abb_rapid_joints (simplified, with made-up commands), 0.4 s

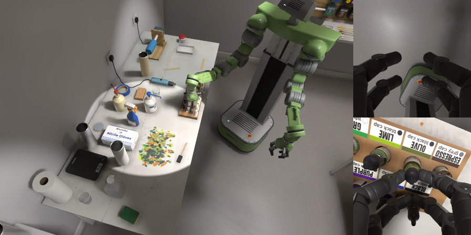R joints 6 29 49 32 124 143 66, 628 -254 69, -2 0 -100, 63 78 -1, 12, tips 19 -14 146, 18 14 146, -18 5 144, -18 -7 143. L joints 23 18 79 14 56 -143 146, 559 395 122, 1 0 -100, 39 -92 0, 28, tips 19 22 146, 18 -22 146, -18 -22 146, -18 22 147. Torso joints 576. Base. Camera 1414 376 1328, -41 -40 -82, -71 70 1
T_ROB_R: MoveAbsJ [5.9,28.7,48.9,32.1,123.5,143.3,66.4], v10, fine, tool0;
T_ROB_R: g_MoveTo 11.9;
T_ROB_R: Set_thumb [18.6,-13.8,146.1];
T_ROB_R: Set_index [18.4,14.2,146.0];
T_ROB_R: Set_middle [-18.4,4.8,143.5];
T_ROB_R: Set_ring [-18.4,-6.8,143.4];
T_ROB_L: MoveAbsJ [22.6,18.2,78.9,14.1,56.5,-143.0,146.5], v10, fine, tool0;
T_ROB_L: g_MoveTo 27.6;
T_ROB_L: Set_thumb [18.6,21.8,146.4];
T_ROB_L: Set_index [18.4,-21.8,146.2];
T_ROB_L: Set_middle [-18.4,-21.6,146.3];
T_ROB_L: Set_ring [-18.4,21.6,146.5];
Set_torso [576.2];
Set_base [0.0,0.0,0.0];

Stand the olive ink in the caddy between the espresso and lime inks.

T_ROB_R: MoveAbsJ [6.0,28.3,48.2,32.8,124.0,142.6,66.9], v20, fine, tool0;
T_ROB_R: g_MoveTo 0.0;
T_ROB_R: Set_thumb [18.6,-2.6,141.2];
T_ROB_R: Set_index [20.4,-2.8,139.0];
T_ROB_R: Set_middle [-18.4,-3.9,139.4];
T_ROB_R: Set_ring [-18.4,2.1,139.3];
T_ROB_L: MoveAbsJ [22.5,18.3,78.7,14.1,56.4,-142.9,146.5], v10, fine, tool0;
T_ROB_L: g_MoveTo 28.0;
T_ROB_L: Set_thumb [18.6,21.9,146.4];
T_ROB_L: Set_index [18.4,-22.6,146.2];
T_ROB_L: Set_middle [-18.4,-21.1,146.2];
T_ROB_L: Set_ring [-18.4,21.4,146.7];
Set_base [0.0,0.1,0.0];
